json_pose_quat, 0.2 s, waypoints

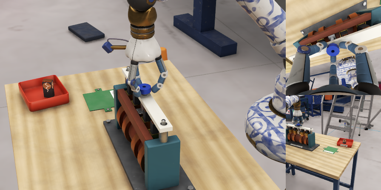R 575 45 225, -1 0 -100, -78 -63 0, 38, tips 0 -28 147, 23 13 146, -24 13 146. Camera 897 1100 832, -25 -83 -50, -95 30 -1
{"arm": {"position": [0.575, 0.045, 0.225], "rotation": [0.000, -0.902, 0.433, 0.004], "gripper": 0.038, "thumb": [0.000, -0.028, 0.147], "index": [0.023, 0.013, 0.146], "middle": [-0.024, 0.013, 0.146]}}

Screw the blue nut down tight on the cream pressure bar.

{"arm": {"position": [0.574, 0.046, 0.225], "rotation": [0.000, -0.902, 0.431, 0.004], "gripper": 0.046, "thumb": [0.000, -0.031, 0.147], "index": [0.027, 0.015, 0.146], "middle": [-0.028, 0.015, 0.146]}}
